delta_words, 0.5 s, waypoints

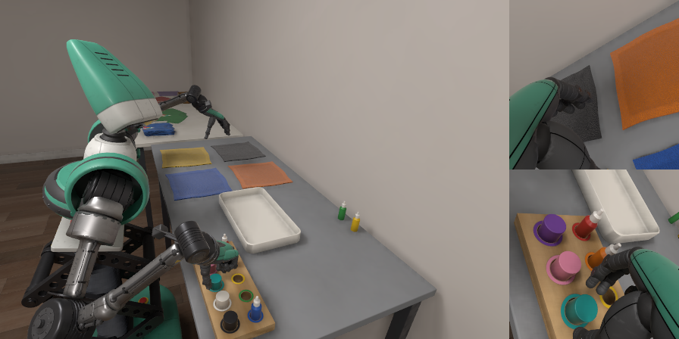R -74 564 544, 0 100 1, 42 -1 91, 47, tips 15 16 125, 24 77 125, 6 78 125, -10 40 66, -21 39 60. L -156 433 1287, 1 100 0, -81 0 -58, 96, tips 15 12 123, 21 -106 124, 4 -106 125, -13 -107 122, -28 -104 102. Base. Camera 1446, 2 43 90, 100 -5 0

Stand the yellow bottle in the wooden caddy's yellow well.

R right 32 up 54 away 1 cw 7 open 1t500500500i500500500m500501500r500500499l500501499 L right 0 B500500499
